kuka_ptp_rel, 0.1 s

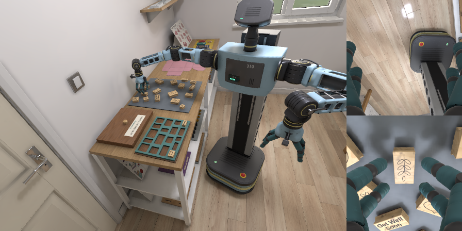R joints 103 106 -108 64 -91 84 -54, 229 -729 58, 0 0 -100, -98 -22 0, 40, tips 18 -28 131, 19 28 131, -19 28 131, -19 -28 131. L joints 101 68 -90 112 98 -98 135, 431 286 181, 0 0 -100, 0 -100 0, 112, tips 19 66 131, 19 -66 131, -19 -66 131, -19 66 131. Torso joints 663. Base. Camera 1006 268 777, -57 -52 -64, -60 79 -12

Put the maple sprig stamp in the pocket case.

R: PTP_REL {A1 0.65, A2 -0.10, A3 -1.42, A4 -0.27, A5 0.26, A6 -0.76, A7 -0.09}
R: GRIP(39.4)
L: PTP_REL {A1 0.03, A2 0.00, A3 0.03, A4 -0.03, A5 0.03, A6 -0.05, A7 -0.02}
